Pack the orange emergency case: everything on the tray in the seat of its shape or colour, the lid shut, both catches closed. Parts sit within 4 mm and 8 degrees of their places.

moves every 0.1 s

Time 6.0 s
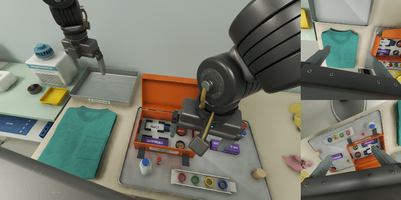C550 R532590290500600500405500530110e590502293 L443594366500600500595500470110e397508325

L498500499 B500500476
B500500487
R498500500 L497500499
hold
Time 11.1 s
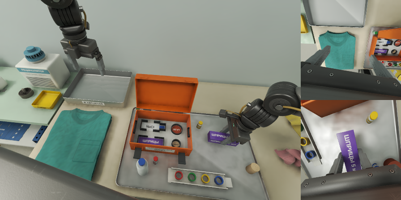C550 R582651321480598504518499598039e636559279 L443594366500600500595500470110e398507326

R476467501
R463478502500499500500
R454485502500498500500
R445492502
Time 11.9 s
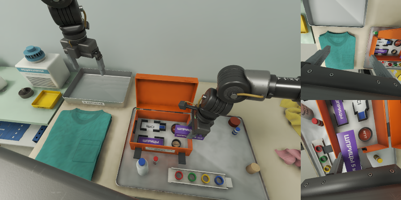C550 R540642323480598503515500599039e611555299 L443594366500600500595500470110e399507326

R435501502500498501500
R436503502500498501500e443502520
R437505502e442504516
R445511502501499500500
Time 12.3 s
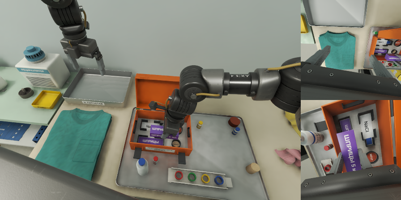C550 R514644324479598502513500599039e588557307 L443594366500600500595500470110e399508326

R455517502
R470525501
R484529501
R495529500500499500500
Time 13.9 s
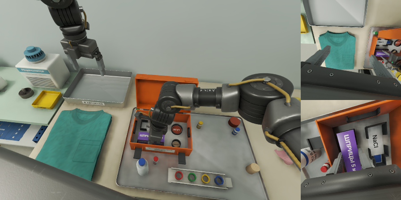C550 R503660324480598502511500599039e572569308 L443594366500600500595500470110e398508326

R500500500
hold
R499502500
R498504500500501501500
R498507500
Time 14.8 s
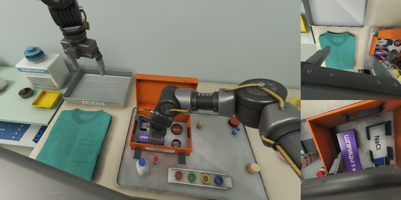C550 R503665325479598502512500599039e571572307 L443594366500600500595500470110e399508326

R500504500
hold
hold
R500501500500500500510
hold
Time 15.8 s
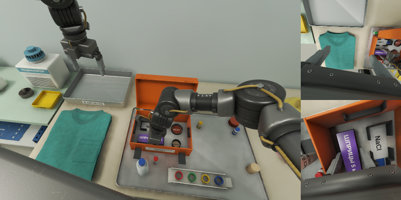C550 R503666325479598502512500599049e571573307 L443594366500600500595500470110e399508326

R500481499
R502468500500500500504
R503459499
R510459497500500499500
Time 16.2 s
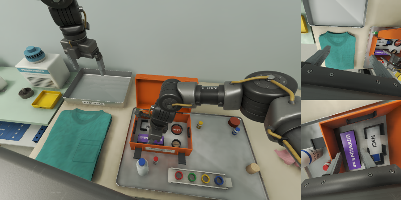C550 R503655324479598503512500599053e574566308 L443594366500600500595500470110e399508326

R519465494500501498500
R532474491499502498500
R544483487499503498500
R553492484499503498500
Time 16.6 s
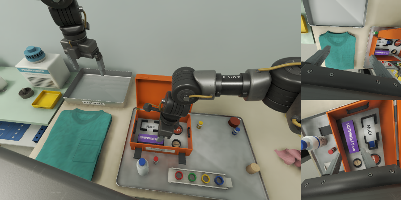C550 R513644322481598503514500599053e585557308 L443595366500600500595500470110e399508326

R559499482498504497500
R563503481498504496500
R563505481498504496500
R563505481499505496500
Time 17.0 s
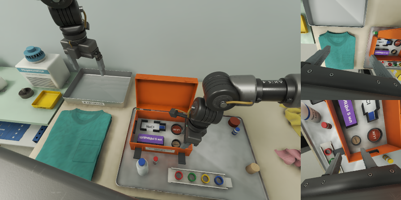C550 R537643315485599502519501598053e606556301 L443594366500600500595500470110e398508326

R563505481498505496500
R564504481498505496500e548494470
R563504481499505496500e545492468
R563504481499505496500e544494464
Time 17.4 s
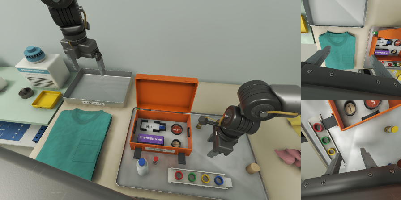C550 R566645306491600501527501596053e626554289 L443594366500600500595500470110e398508326

R563504481499504496500
R564504481499504496500
R564505481499504496500
R561506482499504496500
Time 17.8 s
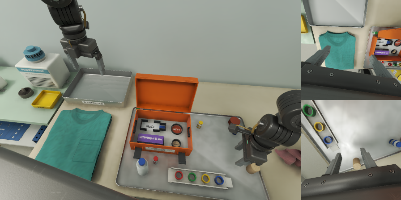C550 R592647298496600501533501594053e643553271 L443594366500600500595500470110e398507326

R556509483499503497500
R544512486500502498500
R528516492500502498500
R513514497
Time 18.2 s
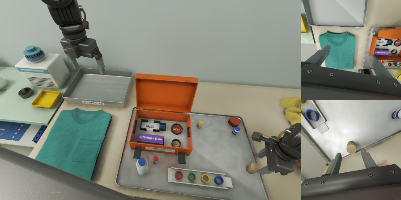C550 R610651293499600500536500593053e652555257 L443594366500600500595500470110e398507326

hold
hold
R499500500
hold
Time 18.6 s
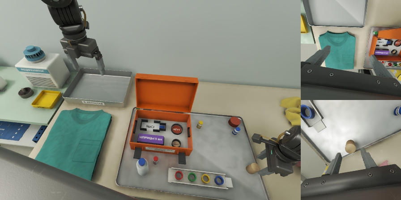C550 R612653293500600500537500593053e652556257 L443594366500600500595500470110e399507326

hold
hold
R499500500
hold
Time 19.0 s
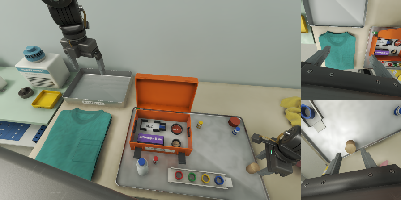C550 R611653293500600500537500593053e652557257 L443594366500600500595500470110e398507326

hold
hold
R499506500500500500497e499501502
R498513500e498504504
R498519500
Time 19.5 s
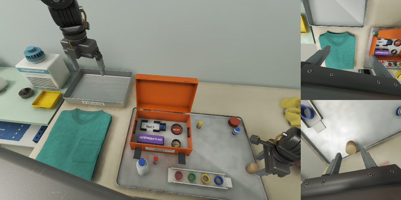C550 R611656293500600500537500593053e651558258 L443594366500600500595500470110e398508326

R498521501
R499519500501500500497
R500515500
R500510499500500500497
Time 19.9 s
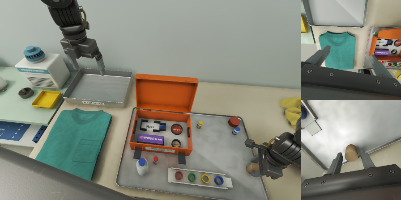C550 R611664293500600500537499593047e650563259 L443594366500600500595500470110e398508326

R500506500
R500503500500500500497
hold
R500500500500500500497
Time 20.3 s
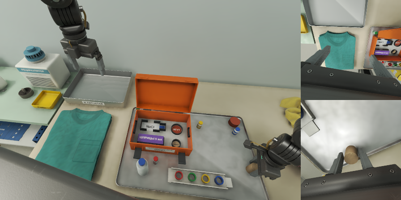C550 R611666293500600500537500593041e650564259 L443594366500600500595500470110e399508326

hold
R500499500500500500497
hold
R500500500500500500497
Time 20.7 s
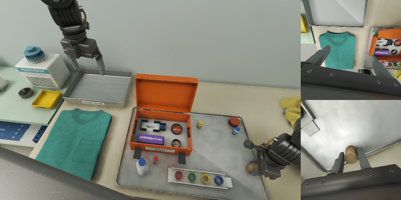C550 R611665293500600500537500593035e650564259 L443594366500600500595500470110e398508326

R500500500
R500500500500500500497
hold
R500500500500500500497
hold
R500500500500500500497
hold
R500500500500500500497
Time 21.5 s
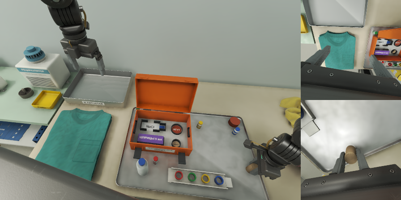C550 R611665293500600500537500593029e650564259 L443594366500600500595500470110e398508326

hold
R500500500500500500497
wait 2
R499490500500500500497
R496479501
R483474506500501500500
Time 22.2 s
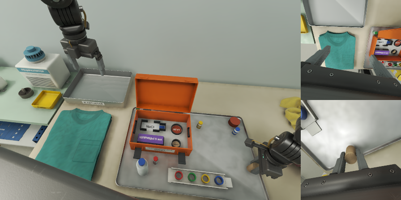C550 R610661293500600500537500593028e650561259 L443594366500600500595500470110e398508326

R467475512500502500500
R453478518500504500500
R445480521500505500500e466491548
R440482522500506500500e459490551
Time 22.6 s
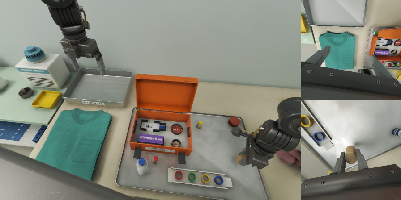C550 R596653298500600501541500591028e641557274 L443594366500600500595500470110e398508326

R440483522500506500500e453481551
R440484522500506500500e448480548 Le500500500
R441484521500506500500e447484542 Le500501500
R440483522500507501500e446485535
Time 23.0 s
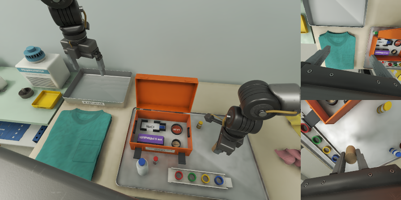C550 R571646307500600500548499588028e620551293 L443594366500600500595500470110e399508326

R440484522500507501500e444480531
R442488521500506500500e443484527
R445494520500505500500e444493522
R453505517500504500500e453508516
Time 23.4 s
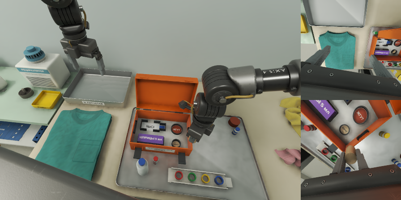C550 R544641317500600500557500582028e597545305 L443594366500600500595500470110e399508326

R466517513500503500500e466516511
R480529507
R491535504501501501500
R498535500
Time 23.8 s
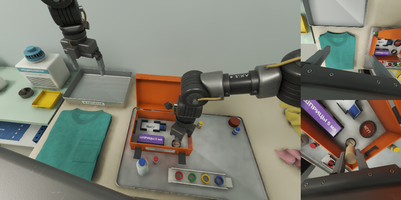C550 R534651321500600500559500581028e586553308 L443594366500600500595500470110e399508326

R500527500
R500514500
R500505500
hold
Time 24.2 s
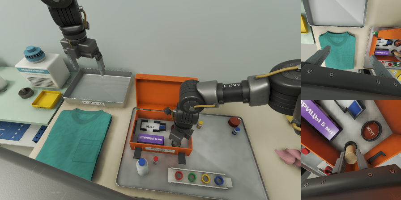C550 R534658321500600500559500581028e585559308 L443594366500600500595500470110e398508326

hold
hold
hold
R500502500
R499504500
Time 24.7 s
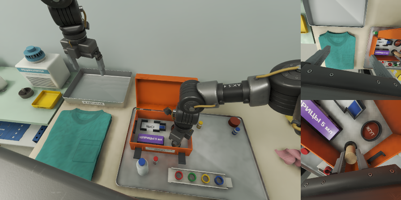C550 R534658321500600500559500580028e586559308 L443594366500600500595500470110e399508326

R499507500
R500509500
R500511500
R500510500
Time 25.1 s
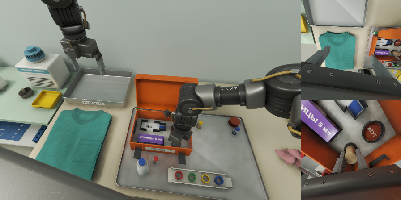C550 R534662321500600500559500581028e585562307 L443594366500600500595500470110e398508326

R500507500
R500505500
R500503500
R501502500
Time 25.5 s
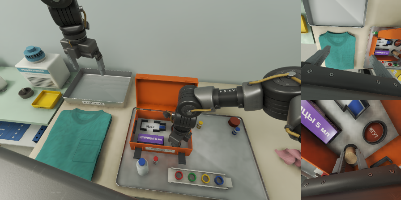C550 R534664321500600500559500581028e584564307 L443594366500600500595500470110e399508326

hold
hold
R500501500499500500515
hold
hold
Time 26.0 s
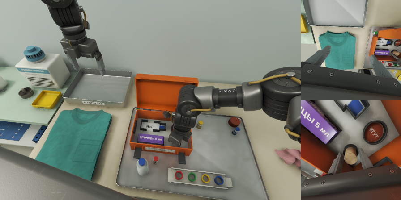C550 R534664321500600499559501580043e584564307 L443594366500600500595500470110e398508326

hold
R500493499
R500482499
R502471500501501500500
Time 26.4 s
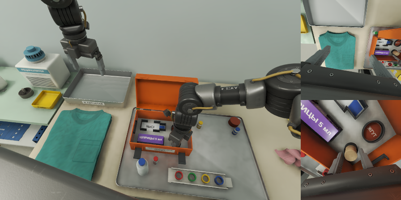C550 R534660321500600500559501580043e585562307 L443594366500600500595500470110e399508326

R504464501500502500500
R511464504500506500520
R522471508500511500500
R536481513500517500500
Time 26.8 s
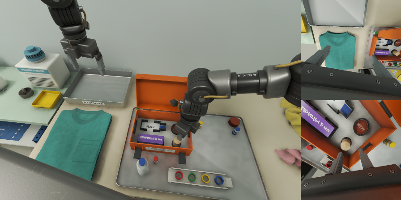C550 R540647323500600500568500573050e591552307 L443594366500600500595500470110e399508326

R548491517499523500500
R555499520500529500500
R559504522500534500500
R560507522500537500500e534504486
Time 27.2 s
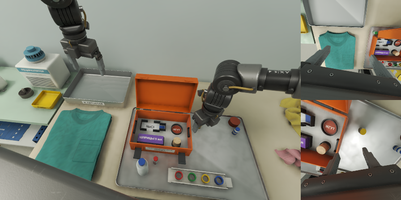C550 R559646331499600500590501544063e606551301 L443594366500600500595500470110e398508326

R559507521500538499500
R559507522500538499500
R560507522500537500500
R559507522501536500500
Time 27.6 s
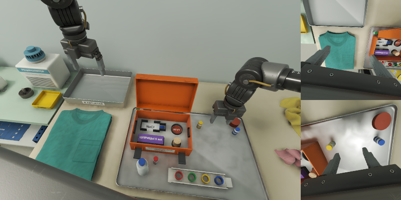C550 R587650341499600499599501485063e617554296 L443594366500600500595500470110e399508326

R560508521501535499500
R556509520500530499500
R551511519500525500500
R539513515501518500500
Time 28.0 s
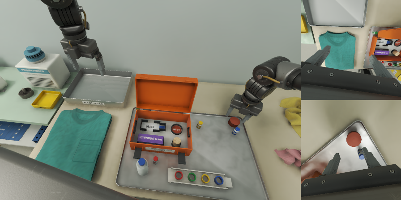C550 R609654349499600500585501447063e619559294 L443594366500600500595500470110e398508326

R523516509501511499500
R511515504500506499500
hold
hold
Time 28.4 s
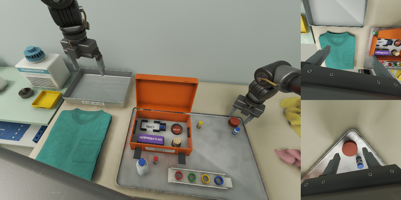C550 R614658350500600500580500440063e616563295 L443594366500600500595500470110e398508326

hold
hold
R500505501
R499510502
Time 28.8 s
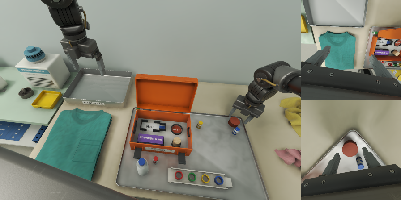C550 R614660351500600500580500440063e616564295 L443594366500600500595500470110e398508326

R499514502
R499515502501499499497
R500515500
R500512500
